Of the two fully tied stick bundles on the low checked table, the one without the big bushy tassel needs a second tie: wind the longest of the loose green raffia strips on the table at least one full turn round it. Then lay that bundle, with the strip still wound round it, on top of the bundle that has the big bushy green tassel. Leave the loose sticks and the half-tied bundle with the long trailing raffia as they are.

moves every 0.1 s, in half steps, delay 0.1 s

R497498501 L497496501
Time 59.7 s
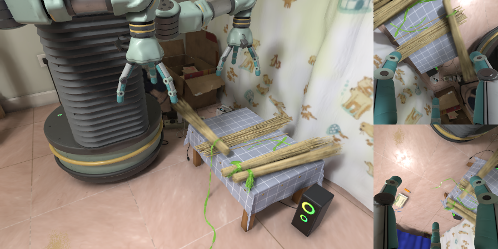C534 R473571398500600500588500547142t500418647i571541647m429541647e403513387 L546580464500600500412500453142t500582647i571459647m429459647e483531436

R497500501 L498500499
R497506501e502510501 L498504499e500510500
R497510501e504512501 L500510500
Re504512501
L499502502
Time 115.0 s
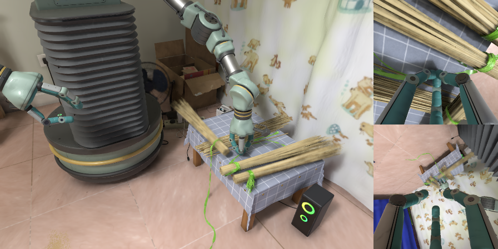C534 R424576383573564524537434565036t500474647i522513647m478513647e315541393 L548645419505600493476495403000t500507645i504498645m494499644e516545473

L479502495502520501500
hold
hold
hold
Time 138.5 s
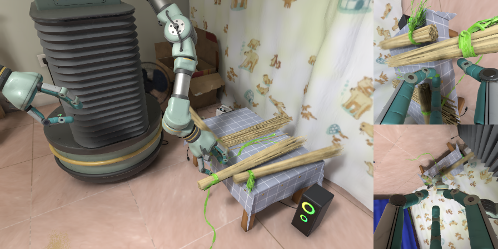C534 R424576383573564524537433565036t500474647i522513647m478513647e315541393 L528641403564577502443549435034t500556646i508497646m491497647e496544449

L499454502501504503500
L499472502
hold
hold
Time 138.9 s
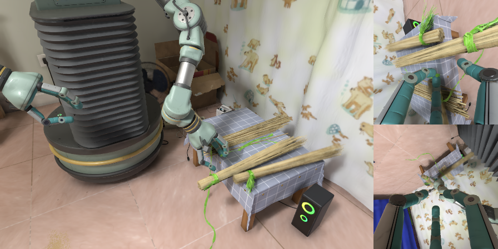C534 R424576383573564524537433565036t500474647i522513647m478513647e315541393 L528633403563578501440549437034t500556646i508497646m491497647e502536449

L499496502
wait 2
L506492502495492503500
L509486503489482507500
L517476506479468512500
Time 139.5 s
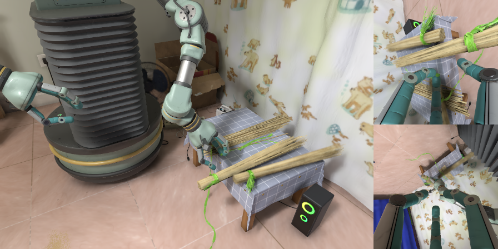C534 R424576383573564524537433565036t500474647i522513647m478513647e315541393 L528632403563578501440549437034t500556646i508497646m491497647e503535449

L523468508473456516500
L528466510469450517500
L528468510468446519500
L532476511466446518500
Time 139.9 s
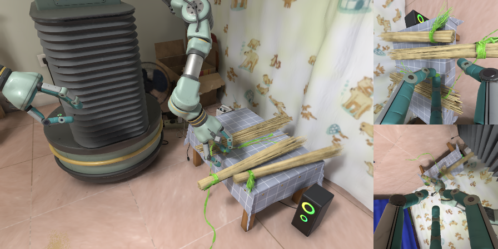C534 R424576383573564524537433565036t500474647i522513647m478513647e315541393 L531629404556583503452536420034t500556646i508497646m491497647e509532452

L536486512466446520500
L541494516466446520500
L543500517468448521500
L545502517468446519500
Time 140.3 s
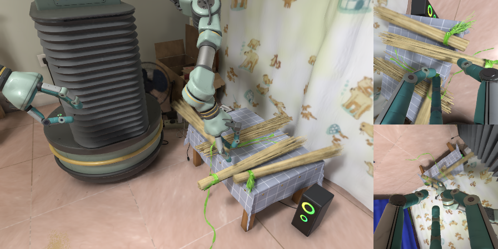C534 R424576383573564524537433565036t500474647i522513647m478513647e315541393 L536626405546589503476516404034t500556646i508497646m491497647e516531459

L543502517466446518500
L542502518466446518500
L543502517466448520500
L544506519466448520500
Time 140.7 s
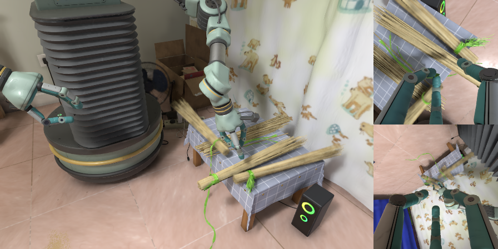C534 R424576383573564524537433565036t500474647i522513647m478513647e315541393 L542627408536593499504497400034t500556646i508497646m491497647e521532467

L542512518468448519500
L539520517471452518500
L533526515476460515500
L525526513482470511500
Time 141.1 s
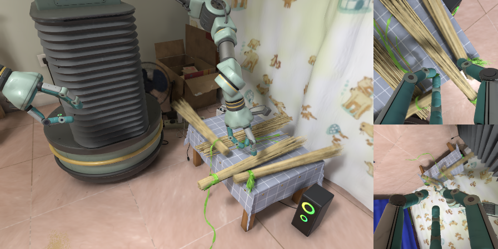C534 R424576383573564524537434565036t500474647i522513647m478513647e315541393 L549629410527596491533482407034t500556646i508497646m491497647e524535475

L518524510487480506500
L509514505491488503500
hold
hold
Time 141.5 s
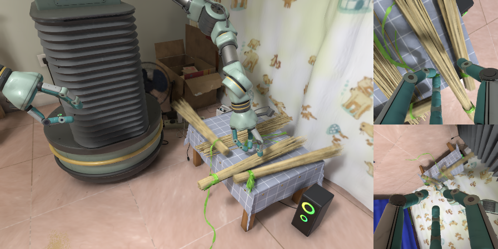C534 R424576383573564524537434565036t500474647i522513647m478513647e315541393 L553634412524596487547476415034t500556646i508497646m491497647e523539477

L499496502500500500500
hold
hold
hold
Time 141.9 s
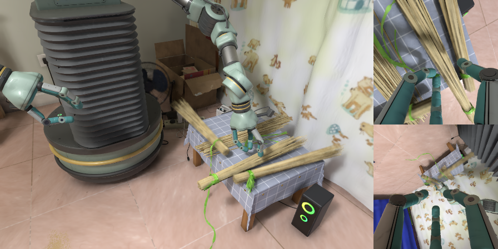C534 R424576383573564524537434565036t500474647i522513647m478513647e315541393 L553634412524596486548476416034t500556646i508497646m491497647e523539478

hold
L498498499
L499498497
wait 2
L498496499
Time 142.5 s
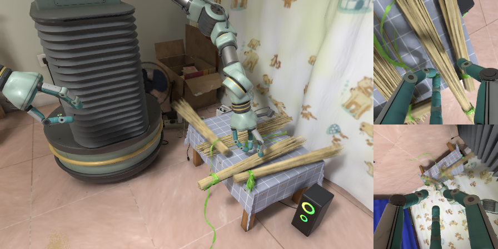C534 R424576383573564524537434565036t500474647i522513647m478513647e315541393 L553634411524596486548476416034t500556646i508497646m491497647e523539477

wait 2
Lt500504500
hold
Lt500503500
hold
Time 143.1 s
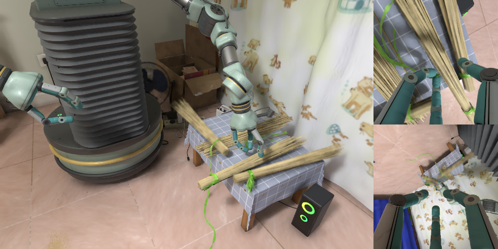C534 R424576383573564524537434565036t500474647i522513647m478513647e315541393 L553634411524596486548476416035t500559647i508497646m491497647e522539477

hold
hold
hold
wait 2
L499504502
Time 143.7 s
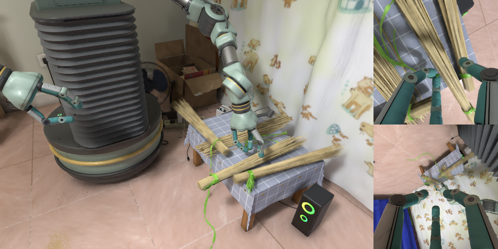C534 R424576383573564524537434565036t500474647i522513647m478513647e315541393 L553634411524596486548476416036t500560647i508497646m491497647e522539477

L499510502
L499520504
L499526504
L499530502502500501500
